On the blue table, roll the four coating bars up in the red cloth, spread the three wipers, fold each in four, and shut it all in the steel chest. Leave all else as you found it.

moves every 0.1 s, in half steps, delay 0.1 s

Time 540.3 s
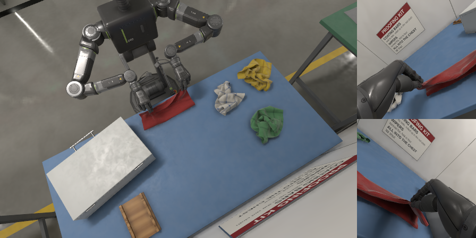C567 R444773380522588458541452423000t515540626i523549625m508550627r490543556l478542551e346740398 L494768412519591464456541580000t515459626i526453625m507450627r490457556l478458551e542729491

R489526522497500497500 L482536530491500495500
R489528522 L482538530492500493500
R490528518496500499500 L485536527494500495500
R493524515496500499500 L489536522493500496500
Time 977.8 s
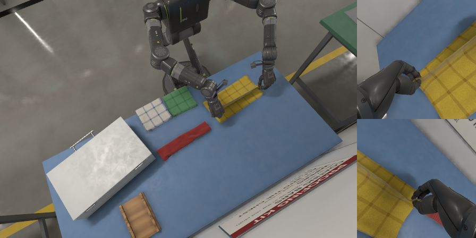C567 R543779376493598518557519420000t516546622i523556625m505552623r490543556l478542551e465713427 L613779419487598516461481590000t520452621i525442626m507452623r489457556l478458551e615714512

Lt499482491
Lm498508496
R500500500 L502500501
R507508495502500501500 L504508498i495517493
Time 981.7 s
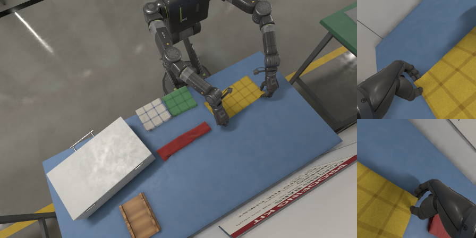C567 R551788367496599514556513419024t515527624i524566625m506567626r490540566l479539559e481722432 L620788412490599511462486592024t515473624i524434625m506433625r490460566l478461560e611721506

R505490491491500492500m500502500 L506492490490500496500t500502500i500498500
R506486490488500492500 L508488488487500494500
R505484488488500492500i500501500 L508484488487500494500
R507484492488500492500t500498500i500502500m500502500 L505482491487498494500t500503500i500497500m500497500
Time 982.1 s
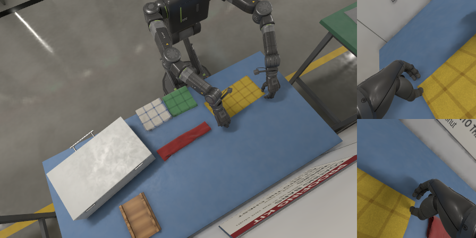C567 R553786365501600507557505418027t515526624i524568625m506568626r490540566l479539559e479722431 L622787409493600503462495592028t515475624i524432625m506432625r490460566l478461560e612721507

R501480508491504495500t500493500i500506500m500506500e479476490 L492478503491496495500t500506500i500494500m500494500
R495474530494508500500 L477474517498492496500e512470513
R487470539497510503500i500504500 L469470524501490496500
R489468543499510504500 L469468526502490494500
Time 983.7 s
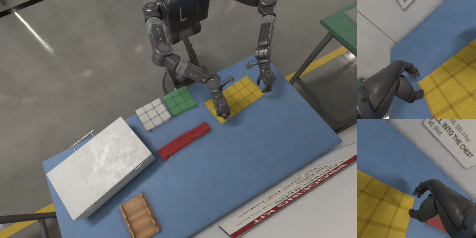C567 R552776375500600500548500412040t515519624i524574626m506574626r490540566l479539559e469708428 L614777415500600500452500588040t515480624i524426625m506426625r490460566l478461560e616711513

hold
hold
hold
R498498514500512500500 L489498509503512500500
R498500527502524501500 L481500518503524500500
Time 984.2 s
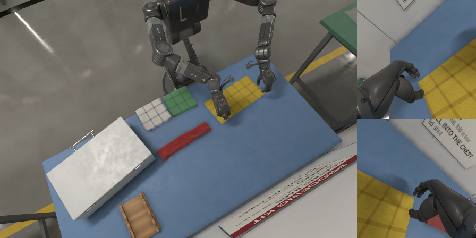C567 R552776375500600500545500411040t515519624i524574626m506574626r490540566l479539559e469708428 L613777415500600501454499589040t515480624i524426625m506426625r490460566l478461560e616711513

R500500534504528501500 L476500524503530500500
R500502534504530501500 L478502526504530501500
R498502533504530501500 L476502524504530501500
R498502533504530501500 L476502522504530501500e508500512
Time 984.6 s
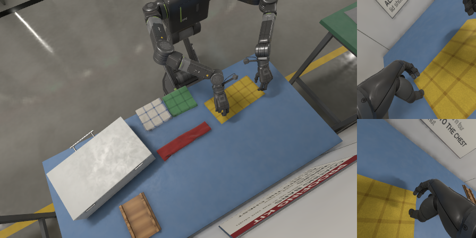C567 R552777382500600503526503403040t515519624i524574626m506574626r490540566l479539559e472706429 L609777420500600503474497597040t515480624i524426625m506426625r490460566l478461560e619711518

R498502533504530501500 L476502522503530503500e508498512
R498502533503530503500e526490509 L476502524504530501500
R498500533503528503500 L476502524504530501500
R499500531503528500500 L476500522504528501500
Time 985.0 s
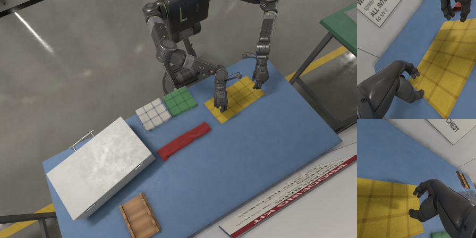C567 R552778389500600506505506400040t515519624i524574626m506574626r490540566l479539559e476704430 L604778425500600506496494600040t515480624i524426625m506426625r490460566l478461560e621711521

R499510526503526500500 L484508515502526501500
R501518517502524501500 L491516511500524500500
R502522513500524500500 L495522506500522500500
R504522511500524500500 L495522506500522500500
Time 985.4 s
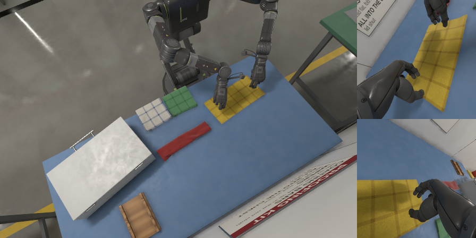C567 R552781393501600507487507401040t515519624i524574626m506574626r490540566l479539559e481707432 L602781427501600507513493599040t515480624i524426625m506426625r490460566l478461560e622714522

R502522510500522500500 L495522506500522500500
R501522511500520500500 L495520506500522500500
R499516507500514500500 L496518505500514500500
R499514504 L495514503
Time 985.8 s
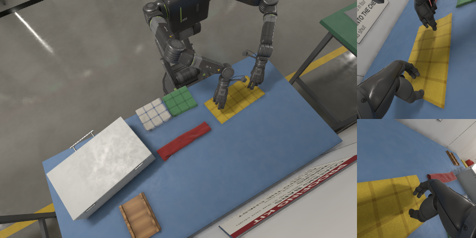C567 R553786394502600507473507404040t515519624i524574626m506574626r490540566l479539559e485710433 L601786428502600507527493596040t515480624i524426625m506426625r490460566l478461560e622718522

R497514500 L496512502
R497514500 L497512500
R497512500 L497512500
R499512502 L497512500
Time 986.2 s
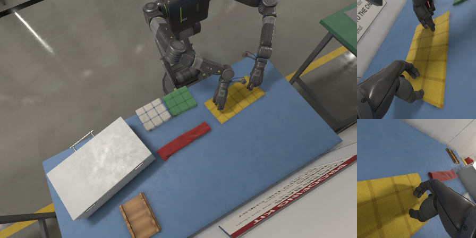C567 R553789394502600507473507404040t515519624i524574626m506574626r490540566l479539559e486712433 L601789428502600507527493596040t515480624i524426625m506426625r490460566l478461560e622720522

L499508502
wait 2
R497500500 Li500499500
hold
R497500500500498500500 L496502507503498500500
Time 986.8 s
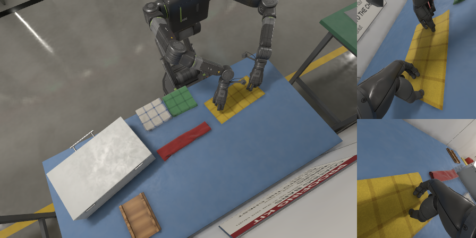C567 R553790394502600506473507404040t515519624i524574625m506574625r490540566l479539559e486713433 L601790428502600506527494596039t515481624i524426625m506426625r490460566l478461560e622721522

R499500502500494500500 L491502513503494500500i500498501
R499500502500490500500 L487502518500490500500e506486511
R499500502501488498500m500501500 L486502522500490500500
R499500502501486498500e494490498 L485502524501488498500
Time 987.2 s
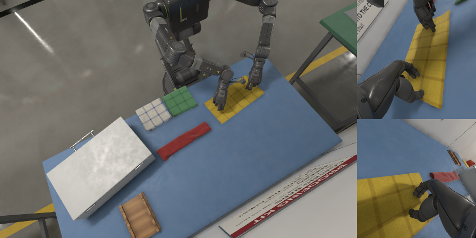C567 R553790394501600506478506403040t515519624i524574625m506574625r490540566l479539559e485713433 L599790430501600506522494597040t515481624i524425626m506425625r490460566l478461560e623718524

R501500498500484500500 L479502527503484500500
R503500497500482500500 L475504529503480500500i500501500
R503498497500480500500 L477504530503480500500
R503498500501478498500i500501500 L474502530501480498500
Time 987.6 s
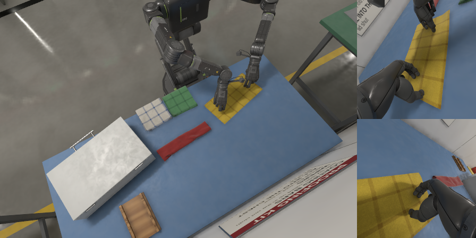C567 R554790394501600506490506401040t515519624i524574625m506574625r490540566l479539559e483711432 L595790435500600506510494599041t515481624i524425626m506425625r490460566l478461560e624716526

R504500498500478500500 L471502530501478498500i500501500
R507500498500478500500 L470502529503478500500
R507500498500478500500 L472502529503478500500
R506498500501478498500 L470502529503478500500i500501500
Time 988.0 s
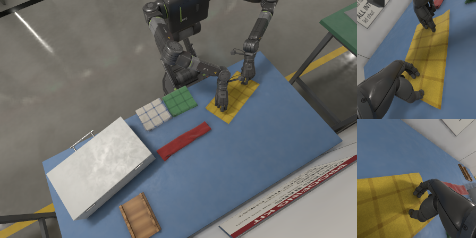C567 R555790393499600506506506400040t515519624i524574625m506574625r490540566l479539559e481711432 L590790440500600506495494600040t515481624i524425626m506425625r490460566l478461560e625716528

R506498500501478498500 L468504528500476500500
R506500500500478500500 L465502525500478500500
R506500500500478500500 L465502525503478500500e495502488
R507500501500478500500 L466502524503478500500i500501499e493500483
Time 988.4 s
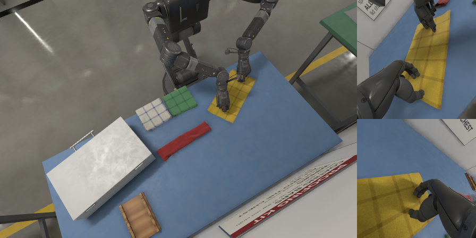C567 R557790393498600506521506403041t515519624i524574625m506574625r490540566l479539559e479712431 L584790445498600506479494598040t515481624i523425626m506426625r490460566l478461560e625717528

R507500501500478500500 L465502522503478500500
R509500502500478500500 L465502520503478500500
R509500502501478498500 L465502520500478500500
R509500502501478498500 L466502518500476500500
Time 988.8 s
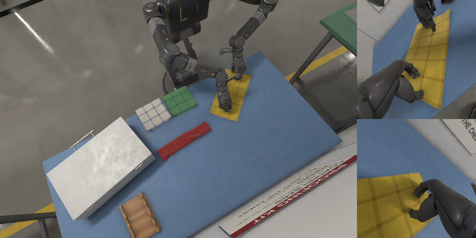C567 R559790393498600506537506407040t515519624i523574625m506574625r490540566l479539559e478712430 L577790449498600506464494593040t515481624i523426625m506426625r490460566l478461560e623719524

R509500502500478500500 L464502517502476501500
R509500502502478501500 L463502513503478500500i501501501
R510500501502478501500e503500503 L464502514503478500500
R511500502500478500500m499501500 L464502511501478498500
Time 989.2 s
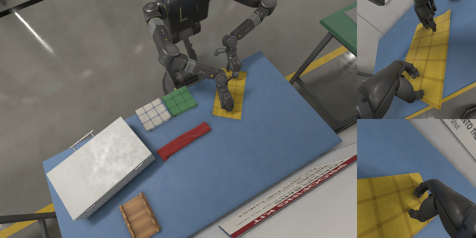C567 R561790393496600506551507414040t515519624i523574625m506574625r490540566l479539559e477713430 L571790451497600506450493586040t515481624i524426625m506426625r490460566l478461560e620720519

R513500503500478500500 L464502511500478500500
R512500505500478500500 L465502510502478501500
R512500505500478500500 L467502508502478501500i500499500
R513500506501478498500i501501501m501500501 L466502505503478500500m500500501
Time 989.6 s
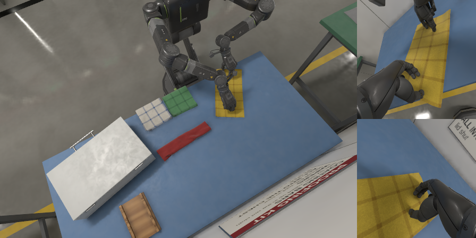C567 R564790394496600505564507423041t515519624i523574625m505575625r490540566l479539559e478714430 L564790453495600505437494577040t515481624i524426626m506426625r490460566l478461560e615723512

R513500506501478498500 L466502505503478500500e469508463
R513500506500478500500 L466502502502478501500e468508464
R513500506502478501500 L467504501500478500500i500501500e465512464
R515500507502478501500m500501500 L469504499500478500500e465514467
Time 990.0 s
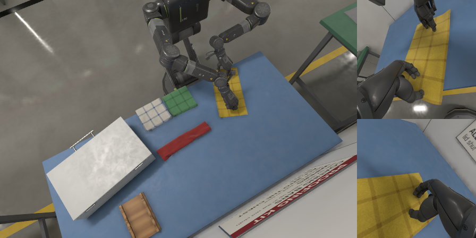C567 R567790394495600504575507434040t515519624i524574626m506574626r490540566l479539559e478716431 L558790453495600504426494567040t515481624i524425625m506426626r490460566l478461560e609724505

R515500507500478500500i500501500 L469502499502478501500i499501500
R516502509500478500500 L469502497502476501500
R516500509500478500500 L469502497502476501500
R515500510502478501500 L470502495502478501500m499499500
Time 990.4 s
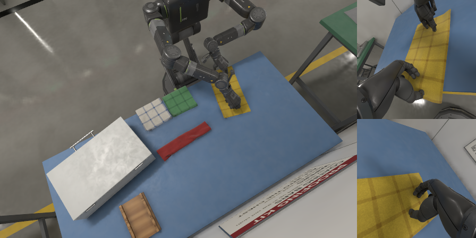C567 R570790395495600503584506446040t515519624i524574626m506574626r490540566l479539559e480719431 L552790452494600503416493554040t515481624i523426625m506426626r490460566l478461560e602727499

R515500510502478501500i500502500m500501500 L471502494502478501500
R515500510500478500500 L472504492500478500500m500499500e463504473
R515500510500478500500i501502499 L472502492500478500500i501500500e462488470
R511500509500484500500 L478502494500482500500e470484477
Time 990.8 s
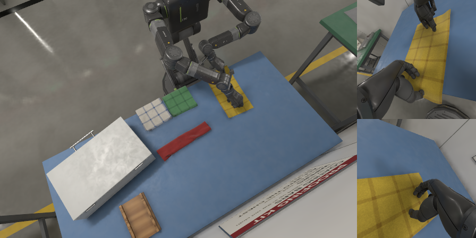C567 R573790397494600503592507460041t515519624i524575625m506575625r490540566l479539559e483722432 L546790450494600502409494540040t515481624i523426625m506426625r490460566l478461560e595727494

R506500505500492500500 L489502498
L496502502502498501500
hold
Ri500500501
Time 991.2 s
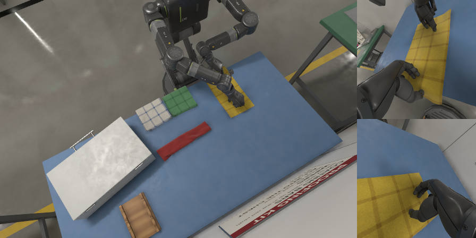C567 R574790397494600502593506464041t515519624i524575625m506574625r490540566l479539559e484723433 L545790449494600502407493536040t515481624i524426625m506425625r490460566l478461560e593726492

Ri499500501
Rt500503500i499499501m500498500 Lt500498500i500503500m500502500
R502492501t500509500i500493500m500492500 L503496500t500492500i500508500m500508500
R506486500t500512500i500488500m500488500 L507488498t500488500i500512500m500512500
R510480498t500502500i500498500m500499500 L510482498t500492500i500508500m500508500
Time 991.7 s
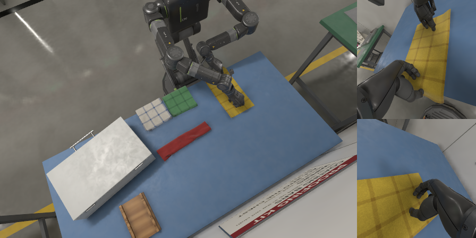C567 R575789397494600503593506464026t515527624i524568626m506567625r490540566l479539559e484722433 L545789449494600503407493536026t515474624i524433626m506433625r490460566l478461560e593726492

R508478499t501511497i499494498m500495498r500501498l500500499 L511478499t501494499i499504499m500503499l500500499
R503478503t500503500i500495500m500496500r500501500l500500501 L510480501t500501500i500502500m500502500l501500500e509480502
R498478506t500495500i500503500m500504500l500500501 L511482502498502499500t500505500i500496500m500496500e509474502
R485482511498504496500t500485501i500512501m500512501r500500501 L513486506495510496500t500511500i500490500m500490500e513476506
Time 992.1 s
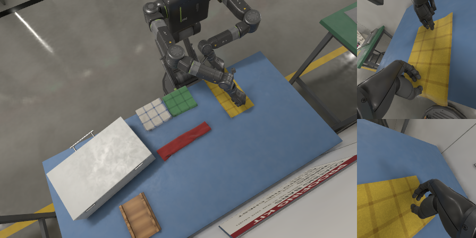C567 R576785397494600502593507464019t515530624i524564625m506564625r490541566l478539560e485720433 L548786448494600502407493537020t515471624i524436625m506436625r490460566l479461560e595722493

R473482516499508492500t500486500i500513500m500513500 L514490512491520492500t500512500i500486500m500487500
R462484523499510489500i500508500e436470476 L513494516489526488500
R458484527498510487500t500496500m500503500e433466479 L514494517489528488500
R457484529498508487500 L514494517488528490500
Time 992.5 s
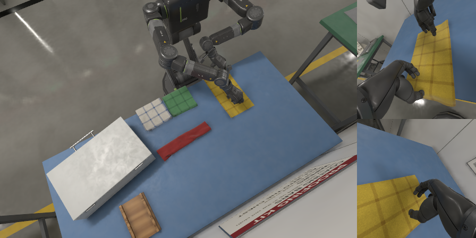C567 R569782401501600501591499458045t515517624i524577625m506577625r490541566l478539560e473714429 L551784450501600496414502552044t515483624i524423625m506423625r490460566l479461560e599718496

R458486530500508487500 L516494519488528490500
R458486530500510487500 L516494519488526490500
R455486530499510489500 L516494519489526488500
R457486532499510489500 L514496520489526488500
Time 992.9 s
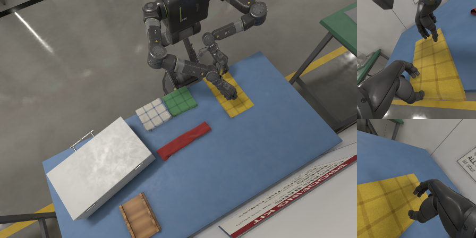C567 R561779406510599500587491452046t515516624i524577625m506577625r490541566l478539560e459711426 L554783454507599487427514566045t515483624i524423625m506423625r490460566l479461560e604716500

R457490534499510489500t500498500i500502500m500502500e442500497 L514498520488528490500t500502500i500498500m500498500
R458494540498508487500e440510499 L514500520485526490500
R459498544493508486500i500502500e441524502 L513502519484524491500m500498500e523488520
R459500547493506486500 L510504519482524493500
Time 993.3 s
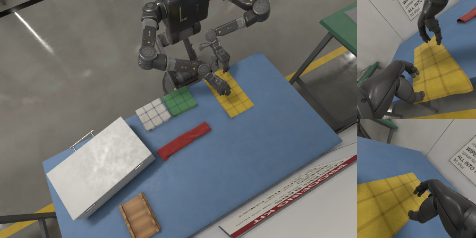C567 R552778414519598496583482447050t515514624i524579625m506579625r490541566l478539560e447713426 L557783457510596476442525577049t515485624i524421625m506421625r490460566l479461560e609714504

R460502550493506486500 L509504521481524494500
R458504551492508488500 L507506522481524494500
R460504553492508488500 L509506521481524494500e525518532
R460502550493506486500 L509508521480524493500e533530542
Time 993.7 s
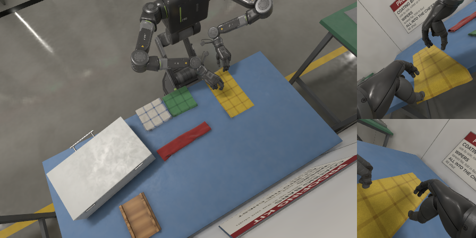C567 R544779424528595490578471444050t515514624i524579625m506579625r490541566l478539560e435722428 L559784460509592462457538582049t515485624i524421625m506421625r490460566l479461560e613715509

R460504550493506486500 L510508522481524491500e539538552
R463506550492508485500 L510508519482524493500e535538557
R467510551491508487500t500498500i500503500m500503500 L507510517481524494500t500503500i500498500m500498500e531538559
R472514550489506485500t500497500 L501512514481518494500t500504500i500497500m500497500e525542551
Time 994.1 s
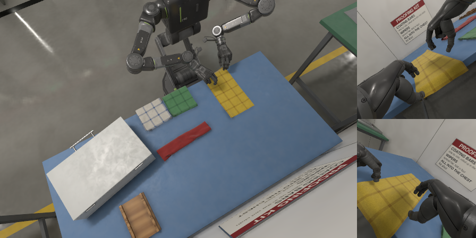C567 R537780433537591483571460442051t515514624i524580625m506580625r490541566l478539560e427731431 L561786463506586449473551582050t515486624i524420625m506420625r490460566l479461560e621723520

R477518551487506484500 L500516513481514494500e516550546
R480524551486506483500 L496518510483510496500e510554540
R482526548485506484500 L495520509481510497500e507552541
R486528544485506484500 L495520506481510497500e504548538
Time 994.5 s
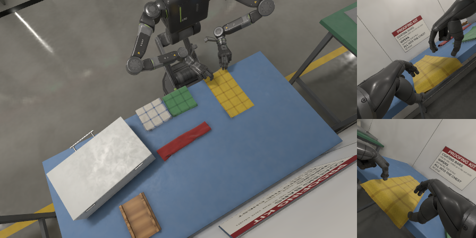C567 R533784443546584473563447443055t515511624i524582625m506582625r490541566l478539560e424743436 L560790465504578438482562577056t515489624i524418625m506418625r490460566l479461560e623733529

R490528539485506484500t500498500i500502500m500502500 L498520506483508496500t500502500i500498500m500498500e503544537
R492532528485504484500t500497500i500503500m500503500 L499518504487506497500t500503500i500497500m500497500e501536530
R494534516486500485500m500503500 L500516500i500497500e497528521
R496536507488500487500 L501514496494500500500e498522514
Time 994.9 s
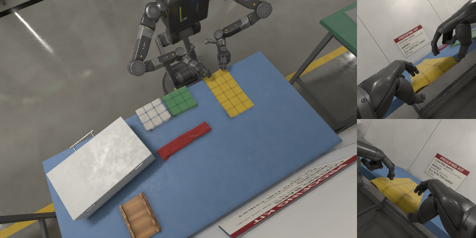C567 R531791448554575463555435448060t515509624i524585625m506584625r490541566l478539560e424753441 L560794465503572431487569571061t515491624i524415625m506415625r490460566l479461560e623741535

R499534504489500488500 L501512496494500500500e497520513
R500522503
L500502500
hold
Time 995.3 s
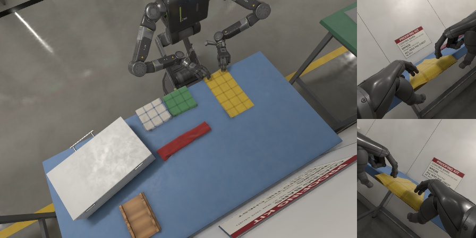C567 R531795449558570459551429451061t515509624i524585625m506585625r490541566l478539560e424757443 L560795465503570429487571570061t515491624i524415625m506415625r490460566l479461560e623743537

L500500500
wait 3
R500500497 L503500497
hold
hold
